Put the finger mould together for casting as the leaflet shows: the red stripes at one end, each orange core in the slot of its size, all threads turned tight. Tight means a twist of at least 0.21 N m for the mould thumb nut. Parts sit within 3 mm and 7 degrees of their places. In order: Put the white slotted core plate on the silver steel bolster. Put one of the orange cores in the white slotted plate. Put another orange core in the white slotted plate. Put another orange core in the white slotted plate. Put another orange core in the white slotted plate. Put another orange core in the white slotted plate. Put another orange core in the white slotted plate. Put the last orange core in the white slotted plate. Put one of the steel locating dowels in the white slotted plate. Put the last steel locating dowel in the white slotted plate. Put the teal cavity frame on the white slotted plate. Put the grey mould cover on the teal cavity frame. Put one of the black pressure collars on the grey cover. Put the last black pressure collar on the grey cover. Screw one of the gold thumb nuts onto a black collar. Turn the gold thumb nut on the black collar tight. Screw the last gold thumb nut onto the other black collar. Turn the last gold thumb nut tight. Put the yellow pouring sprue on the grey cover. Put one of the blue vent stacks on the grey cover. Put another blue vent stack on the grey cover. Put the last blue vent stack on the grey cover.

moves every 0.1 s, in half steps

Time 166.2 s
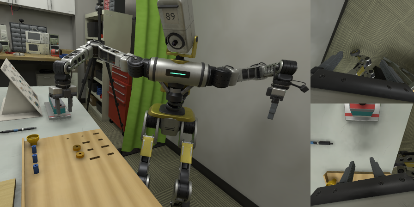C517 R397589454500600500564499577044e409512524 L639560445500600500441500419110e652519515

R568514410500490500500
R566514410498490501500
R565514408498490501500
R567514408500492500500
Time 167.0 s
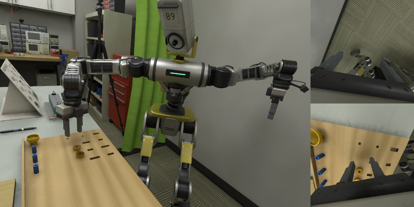C517 R425595416500600501552499585044e402535486 L639560445500600500441500419110e652519515

R550518429498494501500
R536518450500494500500
R523516472
R511510488
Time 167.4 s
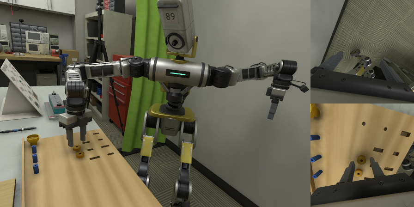C517 R432598406500600501549499587044e405540473 L639560445500600500441500419110e652519515

hold
hold
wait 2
R498510499
R497520497498498501500
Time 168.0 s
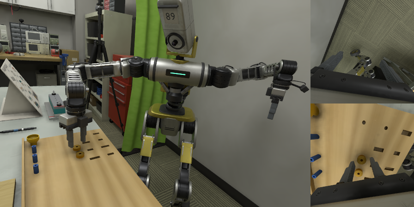C517 R432599406500600500550500587044e405541473 L639560445500600500441500419110e652519515

R499524498
R500522500
R500514500
R500508500
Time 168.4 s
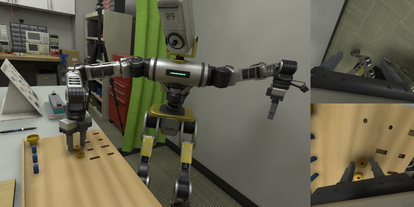C517 R432604406500600500549500587044e405542473 L639560445500600500441500419110e652519515

hold
R500502500
R500500500499500498473
hold
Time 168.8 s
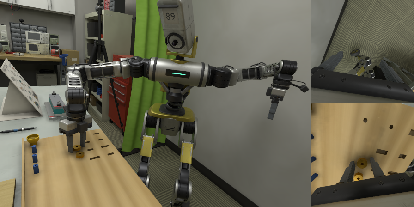C517 R432604406500600500549500587044e405542473 L639560445500600500441500419110e652519515

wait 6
R499500498
hold
hold
hold
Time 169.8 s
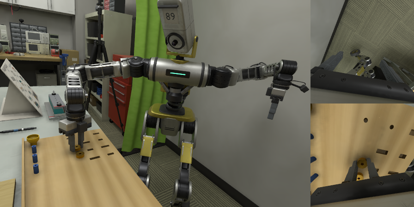C517 R432604406501600499549500587027e405542473 L639560445500600500441500419110e652519515

R495486510500498500500
R484474523500492500500
R466468547500484500500
R449470569500478500500
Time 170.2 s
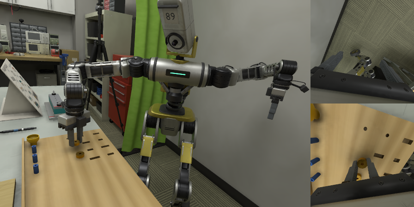C517 R428600411500600499543500590027e403539479 L639560445500600500441500419110e652519515

R439472584500474500500
R436472589502472499500
R434474590502470499500
R434476588500470500500
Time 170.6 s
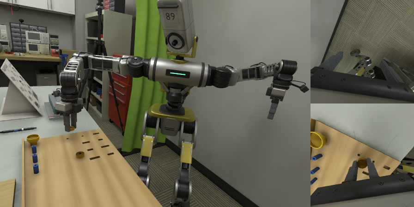C517 R415594429501600499524500597027e401527499 L639560445500600500441500419110e652519515

R434478590500472500500
R434476590500472500500e526448588
R434476590500470500500
R434476590502470501500
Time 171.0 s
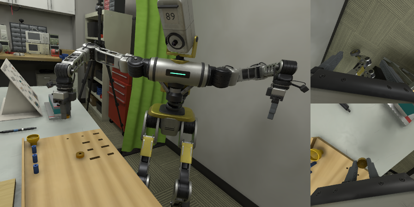C517 R401589448501600499503501600027e407515518 L639560445500600500441500419110e652519515

R434476590502470501500
R434476590500470500500
R434478590500470500500
R436478587500472500500e532492547
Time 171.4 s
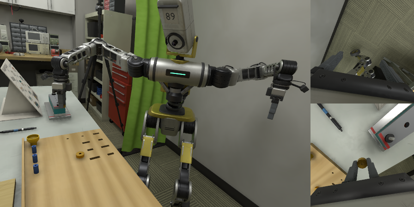C517 R387584468501600499481501598027e415508531 L639560445500600500441500419110e652519515

R440480582502472501500e526500538
R444486574502474501500
R457496558502480499500
R471504537500488500500
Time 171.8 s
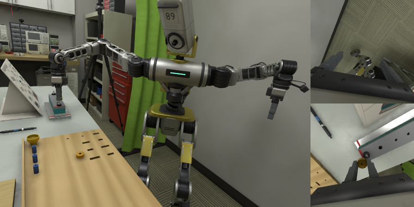C517 R376581483501600500464500593027e419508538 L639560445500600500441500419110e652518515

R487504518
R495500506501498502500
hold
hold
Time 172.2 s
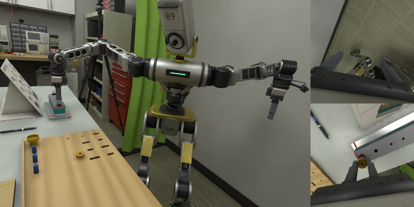C517 R374582486500600500462500592027e419508538 L639560445500600500441500419110e652518515

hold
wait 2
R500502500
R502506499
R501510498
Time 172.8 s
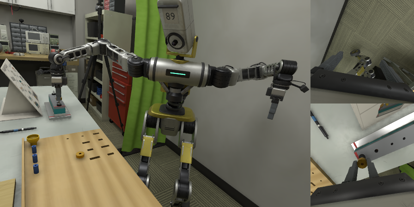C517 R374583486500600500462500592027e419508538 L639560445500600500441500419110e652518515

R499510498
R498510501
R500510500
R500510500
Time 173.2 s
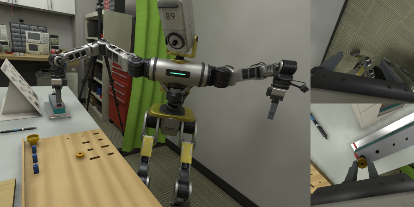C517 R374585485500600500462500592027e419509538 L639560445500600500441500419110e652518515

R500510500
R500510500
R500508500
R500506500
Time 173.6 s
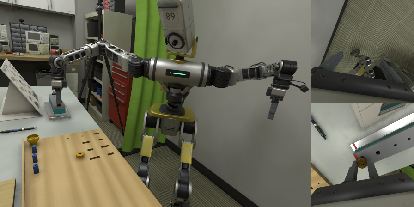C517 R374587486500600500462500592027e418509538 L639560445500600500441500419110e652518515

R500504500
hold
hold
R500502500500544500500
R500502500500590500500
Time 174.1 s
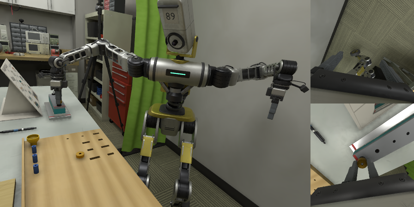C517 R374587486500600500482500598027e418509537 L639560445500600500441500419110e652518515

R500502500500610500500e501492498
R500502500500610500500
R500502500500610500500
R500502500500610500500
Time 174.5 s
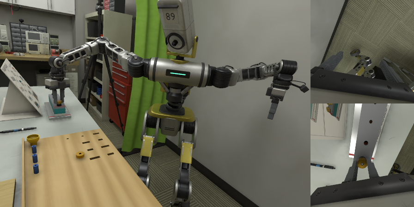C517 R374587486500600500559500581027e418506536 L639560445500600500441500419110e652519515

R500502500500610500500
R500502500500610500500e500488494
R500502500500610500500
R500502500500608500500
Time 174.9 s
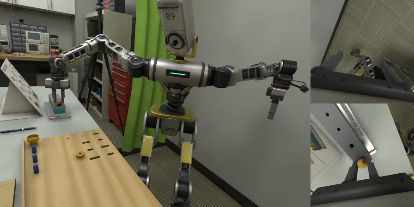C517 R374587486500600500599500514027e418503534 L639560445500600500441500419110e652519515

R500502500500608500500
R500502500500610500500e499486490
R500502500500610500500
R500502500500610500500
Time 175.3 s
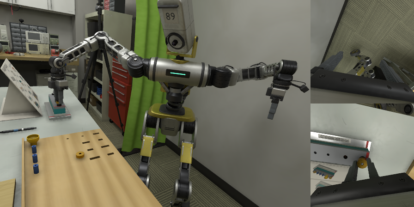C517 R374587486500600500579500438027e418499532 L639560445500600500441500419110e652518515

R500502500500610500500
R500502500500610500500
R500504500500610500500e499482482
R500504500500610500500
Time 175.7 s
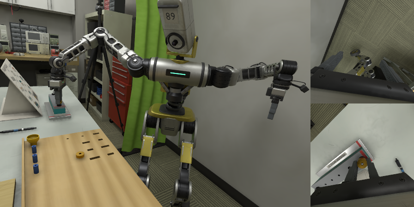C517 R374587486500600500510500400027e419494528 L639560445500600500441500419110e652518515

R500504500500610500500
R500504500500610500500
R500504500500610500500e499480473
R500504500500610500500
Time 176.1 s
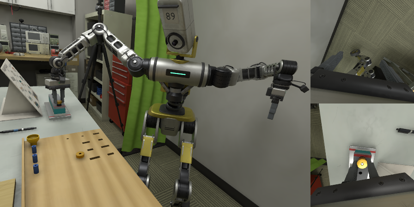C517 R374587486500600500435500424027e419489522 L639560445500600500441500419110e652518515

R500504500500610500500
R500504500500610500500
R500504500500608500500e501482466
R500504500500602500500
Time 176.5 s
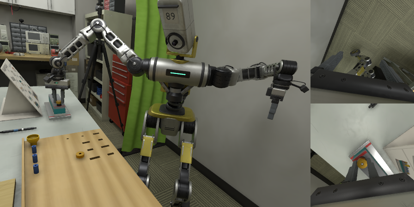C517 R374587486500600500400500494027e419484515 L639560445500600500441500419110e652518515

R500504500500566500500
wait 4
R500500500500500500500
hold
hold
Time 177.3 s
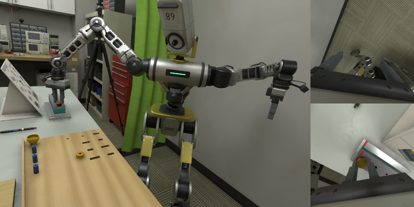C517 R374587486500600500401500514027e419483512 L639560445500600500441500419110e652519515

hold
R500500500500500500511
hold
hold
hold
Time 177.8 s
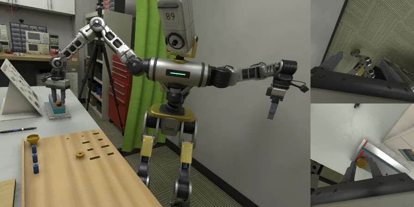C517 R374587486500600500401500514038e419483512 L639560445500600500441500419110e652519515

R500500500500482500500
R499502498500440500500
R499504498500404500500
R500502500500390500500
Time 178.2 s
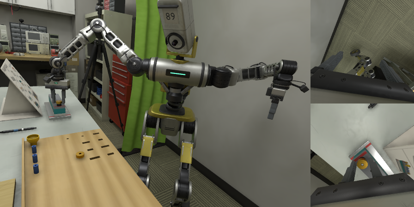C517 R374588485500600500403500475038e419485516 L639560445500600500441500419110e652519515

R500500500500388500500e498526538
R502500499502388499500
R500500500500388500500
R500500500500388500500
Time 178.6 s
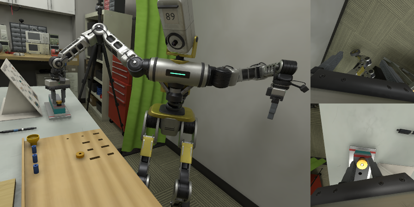C517 R374588485500600500452500412038e418490523 L639560445500600500441500419110e652519515

R500500500500388500500
R500502500500388500500e500526527
R500502500500390500500
R500500500500390500500
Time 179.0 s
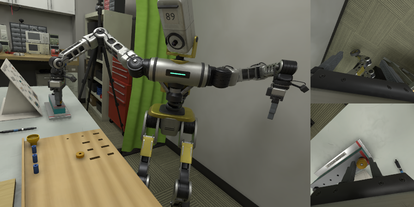C517 R374588485500600500532500405038e418495528 L639560445500600500441500419110e652519515

R500500500500388500500
R500500500500388500500
R500500500500388500500e499524519
R500500500500388500500
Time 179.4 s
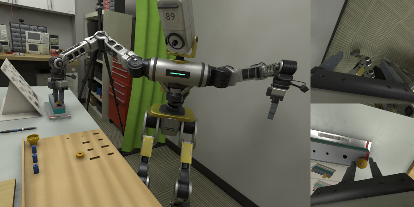C517 R374588485500600500591500459038e418499532 L639560445500600500441500419110e652519515

R500500500500388500500
R500500500500388500500
R500500500500388500500e499520513
R500500500500388500500
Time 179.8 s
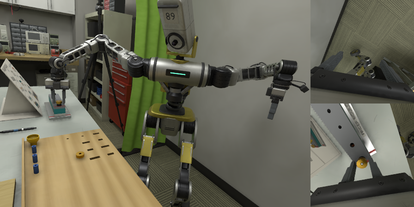C517 R374588485500600500592500539038e418503534 L639560445500600500441500419110e652518515

R500500500500390500500
R500500500500388500500
R500500500500388500500e501520510
R500500500500388500500
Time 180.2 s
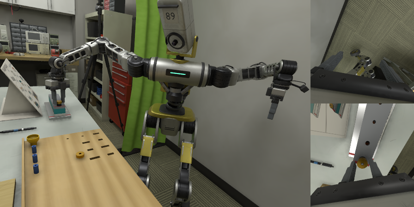C517 R374588485500600499535500594038e418507536 L639560445500600500441500419110e652518515

R500500500500388500500
R500500500500388500500
R500500500500400500500e499514504
R500500500502426499500
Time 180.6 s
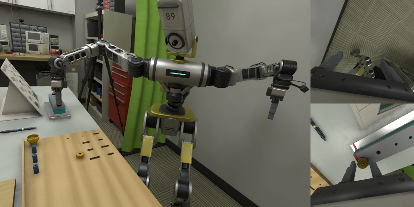C517 R374588485500600500458501591038e418510538 L639560445500600500441500419110e652519515

R500500500500454500500
R500500500500478500500
hold
hold
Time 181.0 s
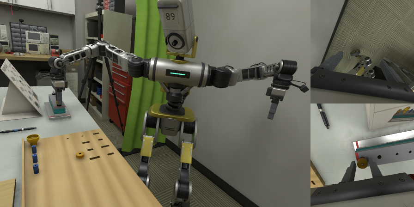C517 R374588485501600500439500579038e418510538 L639560445500600500441500419110e652519515

R500500500500500500479
hold
hold
hold
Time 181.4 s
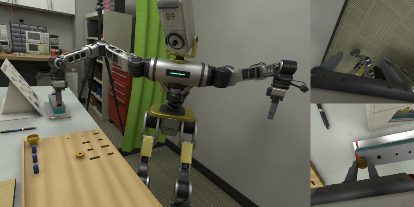C517 R374588486500600500439500579027e418510538 L639560445500600500441500419110e652519515

R501500498500518500500
R501500498500558500500
R501500498500590500500e499494498
R501500498500604500500
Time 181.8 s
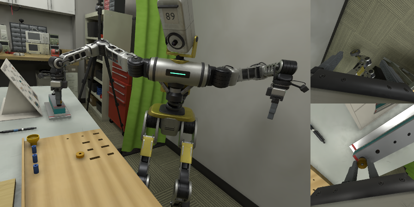C517 R374588486500600500480500598027e418509537 L639560445500600500441500419110e652518515

R501500498500608500500
R501500498500608500500
R501500498500608500500e500488494
R501500498500608500500
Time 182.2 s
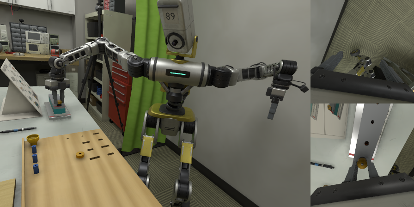C517 R374588486500600500556500583027e418506536 L639560445500600500441500419110e652518515

R501500498500608500500
R501500498500608500500
R501500498500608500500e500488494
R501500498500608500500
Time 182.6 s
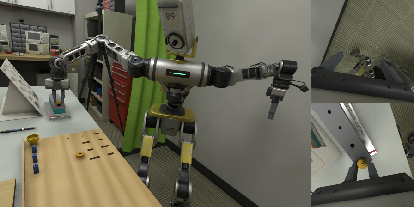C517 R374588486500600500598500519027e418503534 L639560445500600500441500419110e652519515

R501500498500608500500
R501500498500608500500
R499500498500608500500
R499500498500608500500e501484487
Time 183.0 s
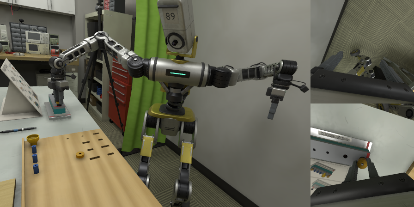C517 R374588486500600500583500445027e418499531 L639560445500600500441500419110e652518515

R499500498500608500500
R499500498500608500500
R499500498500608500500
R499500498500608500500e499482482
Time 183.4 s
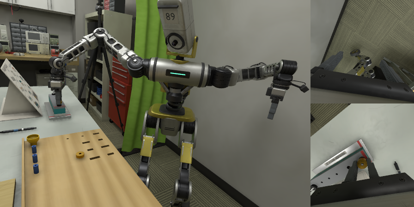C517 R374588486500600500519500402027e418495528 L639560445500600500441500419110e652519515

R499500498500608500500
R499500498500606500500
R499502498500606500500
R499502498500608500500e499480475
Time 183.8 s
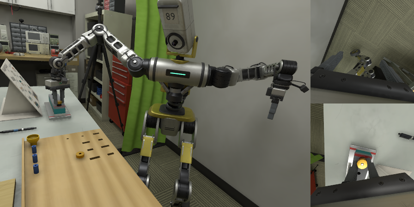C517 R374588486500600500444500417027e418490523 L639560445500600500441500419110e652519515

R499502498500608500500
R499502498500606500500
R499502498500606500500
R501502498500606500500e502482470
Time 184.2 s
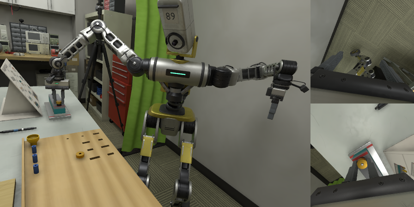C517 R374588486500600500402500481027e418486517 L639560445500600500441500419110e652518515

R501502498500590500500
R501502498500550500500
R501500498500516500500
hold
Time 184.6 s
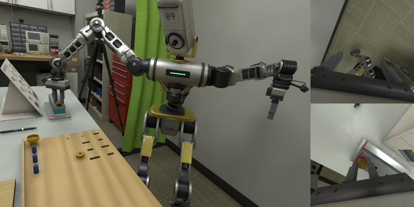C517 R374588486500600500401500513027e419484513 L639560445500600500441500419110e652519515

hold
R500500500500500500500
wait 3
R500500500500498500511
hold
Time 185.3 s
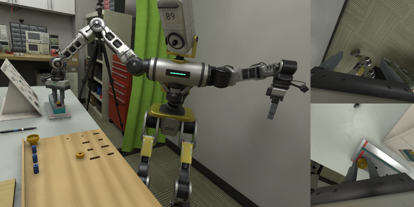C517 R374588485500600500401500513038e419484513 L639560445500600500441500419110e652519515

R500500500
hold
R500500500500490500500
R500500500500450500500
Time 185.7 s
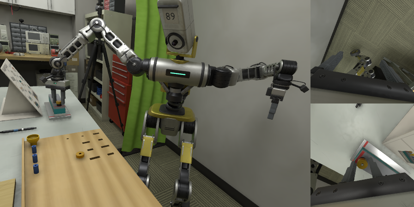C517 R374588485500600500400500506038e419484513 L639560445500600500441500419110e652519515

R502502499500410500500
R502502499500392500500
R500500500500388500500e498526536
R498500501500388500500
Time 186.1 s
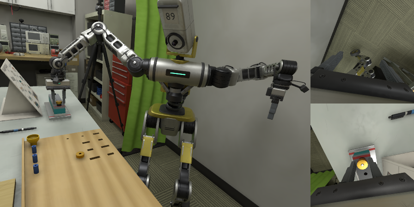C517 R374588485500600500425500434038e418488520 L639560445500600500441500419110e652519515

R498500501500388500500
R500500500500388500500
R500500500500390500500
R500500500500390500500e499526525
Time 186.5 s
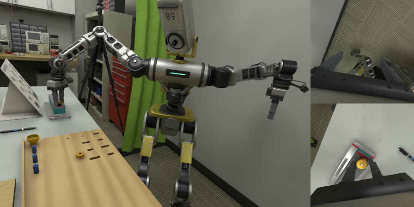C517 R374588485500600500497500400038e418493526 L639560445500600500441500419110e652519515

R500500500500388500500
R500500500500388500500
R500500500500388500500
R500500500500388500500
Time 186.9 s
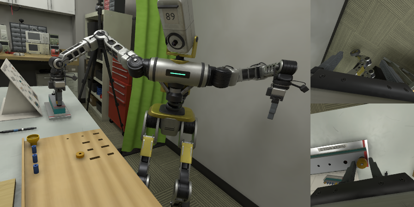C517 R374588485500600500572500430038e418498530 L639560445500600500441500419110e652519515

R500500500500388500500e501520518
R500500500500388500500
R500500500500388500500
R500500500500390500500e500522515
